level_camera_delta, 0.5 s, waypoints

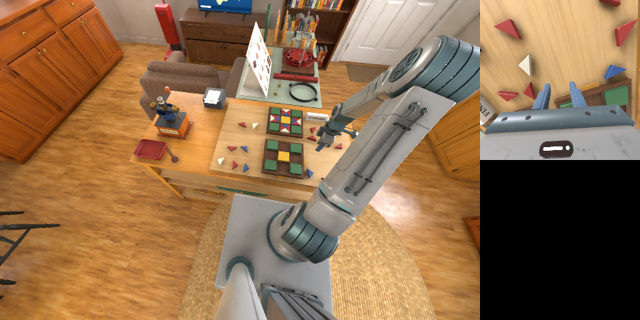R 402 677 456, -1 100 -1, -41 -1 -91, 37. Base. Camera 756, 0 88 48, 100 0 0

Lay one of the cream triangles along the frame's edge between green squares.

R568522556500518501500 B500500500
